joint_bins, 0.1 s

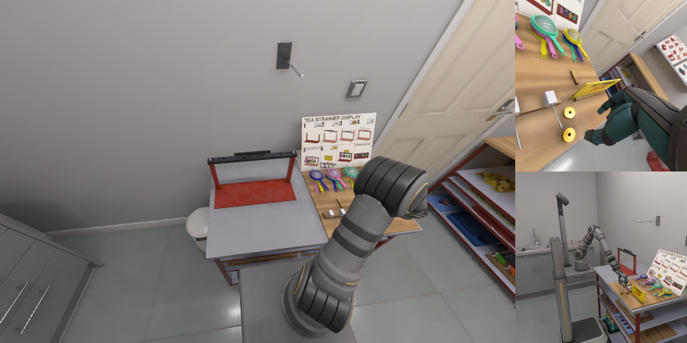R joints 37 30 -32 111 63 13 -54, 278 -429 925, -2 2 -100, 43 -90 -3, 22, tips 12 15 105, 13 63 106, 5 36 62. Torso joints 582. Base. Head -8 47. Camera 18 147 1554, 68 -9 -73, -14 -99 0

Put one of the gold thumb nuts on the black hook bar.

160 129 164 128 133 114 114 69 128 128 128 128 128 128 128 128 128 128 128 128 128 128 128
